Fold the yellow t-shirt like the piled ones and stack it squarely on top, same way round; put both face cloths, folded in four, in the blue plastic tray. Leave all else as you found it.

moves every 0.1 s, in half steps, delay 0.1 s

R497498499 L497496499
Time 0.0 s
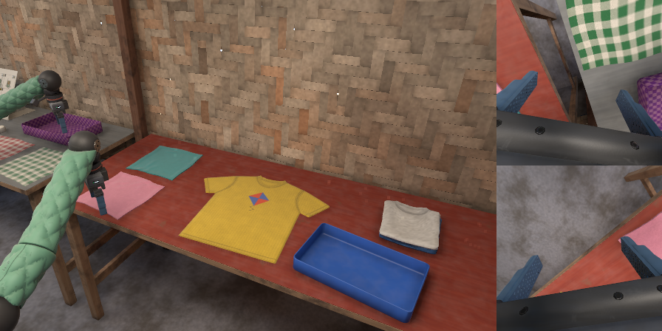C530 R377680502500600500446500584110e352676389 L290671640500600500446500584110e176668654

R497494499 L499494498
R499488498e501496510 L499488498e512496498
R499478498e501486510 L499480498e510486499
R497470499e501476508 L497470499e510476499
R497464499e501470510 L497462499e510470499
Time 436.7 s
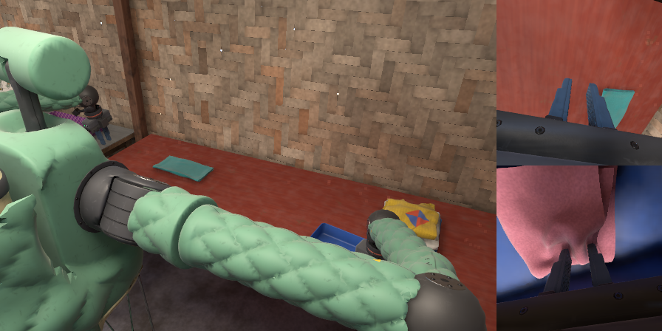C530 R589712444499600500571500430024e560607332 L350673607511598518548479585022e230614542

hold
hold
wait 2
R500498500500500500506
hold
hold
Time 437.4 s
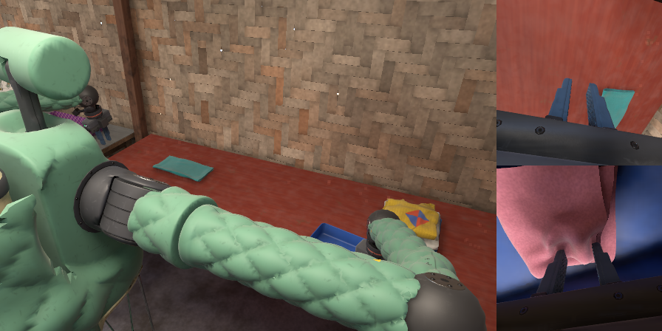C530 R589712444499600500571500430036e560607332 L350673607511598518548479585022e230614542

hold
R497496499500500500505
hold
hold
R499498498
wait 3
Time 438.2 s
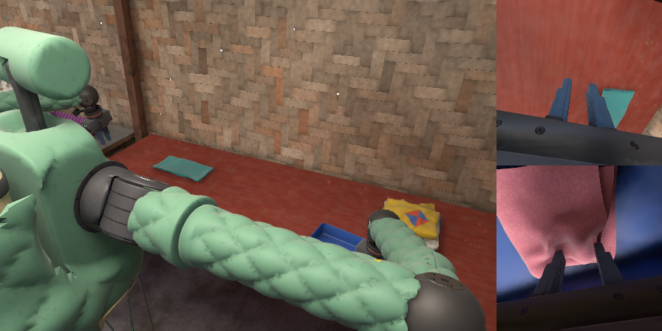C530 R589712444499600500572501430041e560607332 L350673607511598518548479585022e230614542

R497482499501498497500
R498464501501498497497
R499446503501498497500
R498438505499496498500
R498438511500494500500
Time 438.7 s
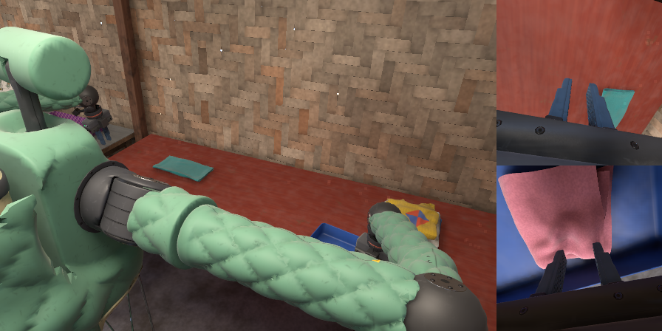C530 R589704444501600500573500431038e559605330 L350673607511598518548479585022e230614542

R496442520500494500500
R498446530500492500500
R497448541500492500500
R499452551500494500505
R498454560500494500500
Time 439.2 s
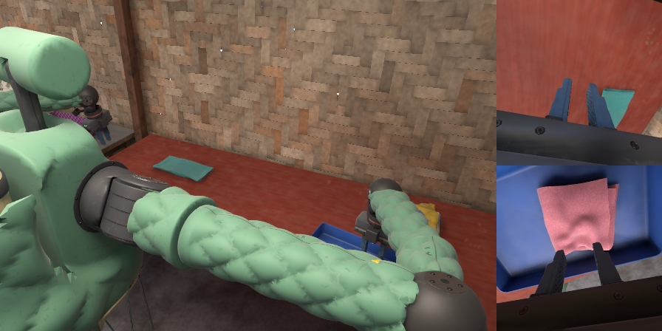C530 R589690452501600500577500436038e560606331 L350673607511598518548479585022e230615542

R496460567500492500500
R495466572500492500500
R498474562500494500497
R499482545
R497488522
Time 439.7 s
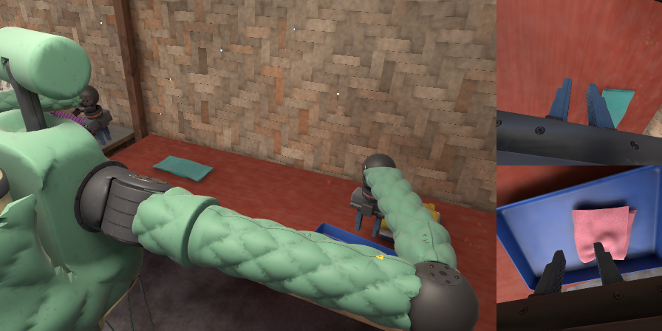C530 R589682469500600500580500441040e567614344 L350673607511598518548479585022e230614542

R498494505
hold
hold
hold
hold
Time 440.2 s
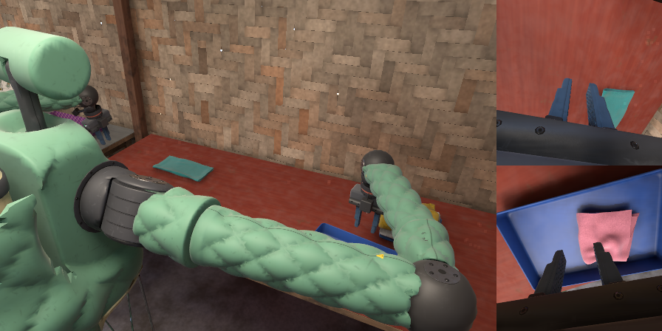C530 R589681471500600500581500441040e568615347 L350673607511598518548479585022e230614542

R485494518500500500504 L504498499500494500510
R469492538500498500500 L512500498499490498500
R452490563e524530564 L519502500499484498500
R441488575498498501500e527530579 L523502500497480497500
R434486584 L527502497497478497500
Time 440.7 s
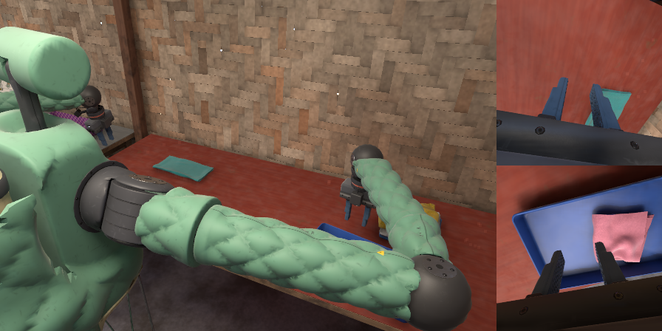C530 R582680481500600500581500441044e571618353 L353673607510598518540479589032e232615544

R433488582498498501500 L525502498497476497500
R435488580 L525502498497476497500
R435488580500498500500 L527502497497478497500
R436490577498498501500 L527502497497478497500
R434492578 L527502499499478496500
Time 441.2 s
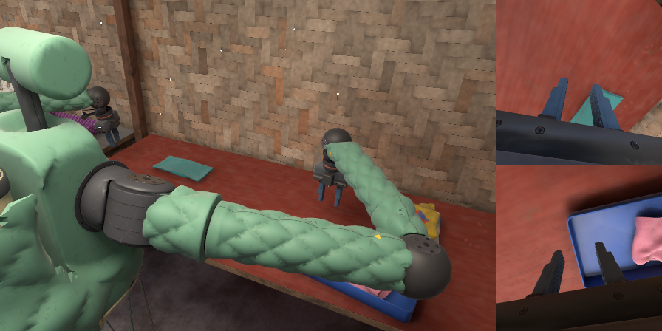C530 R565678503500600499582499443044e576626375 L360675607509598517520482596032e237617550

R435494580 L527502499499478496500
R436494579499498503500 L527502499497478497500
R435492580e499522608 L529502498497478497500
R433494580 L529504498497478497500
R434496578500498500500 L529504498497478497500
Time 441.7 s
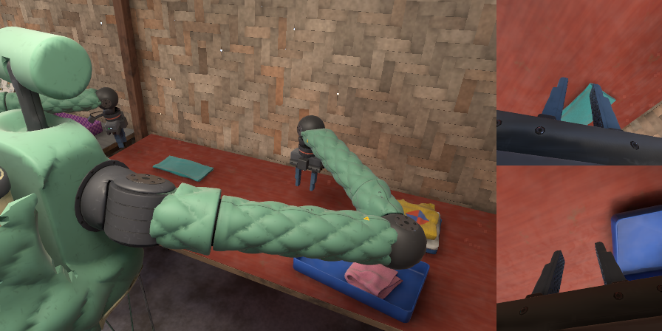C530 R548677524498600497583500444044e578634401 L368676607508598516499484599032e243619556

R432496579 L527502499497476497500
R435494575498498501500 L527502499499478496500
R432496579498498501505 L531502498498478494512
R436498577499498503500 L531504498498478494500
R432498579499498503500 L534502499497478497500
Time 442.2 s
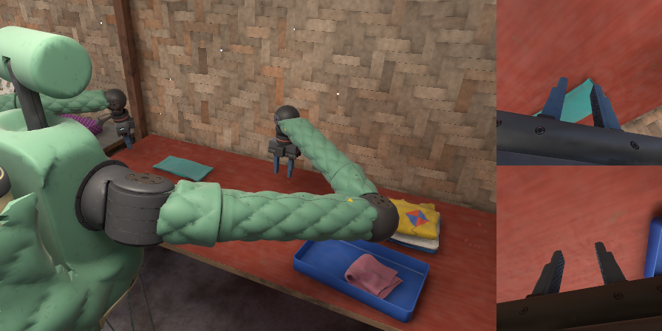C530 R531676546498600495584499445044e574638427 L376678608509598515478487597043e249621562

R438500577498498501500 L532502500497478499500e538508531
R437500581498498501505 L532502500499478496500e535504528
R438502583499498503505e458504604 L532504500499480496500
R438502583499498503505 L534504499499480496500
R440504582498498501497 L535502498499480496500
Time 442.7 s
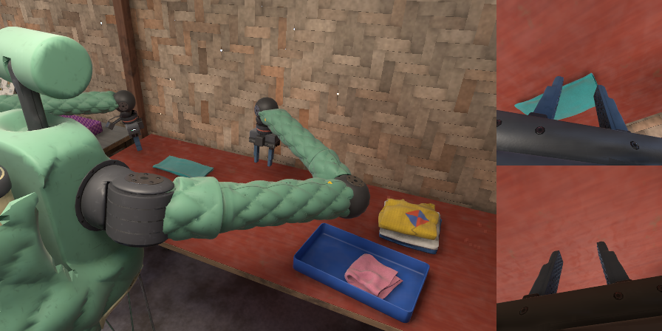C530 R514677568496600492585499447049e566641454 L384680608508599515459490591044e256622567

R438506583498498501500 L534504499499478496500
R437506581499498503500 L534504501499478496500
R435506582 L534504501499478496500
R434506578501498502500 L534504501499480498500
R433506576498496501500 L534506499499480498500
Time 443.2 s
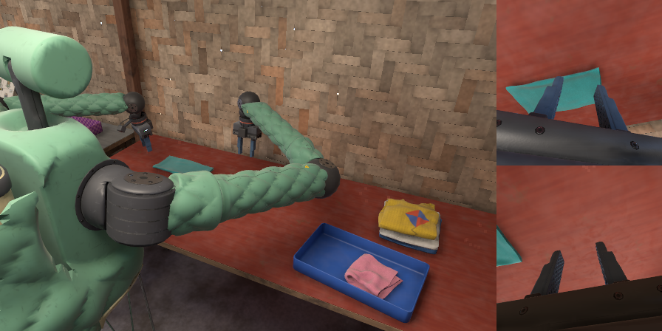C530 R497680591494599490586500448046e552641478 L393682609509598515442493581044e264624573

R432506572 L534506499499478496500
R429508569499498503500 L534504501499478496500
R427508563 L534504501499480496500
R424508560499498503500 L536504500499480496505
R421506553 L534506501499480496500
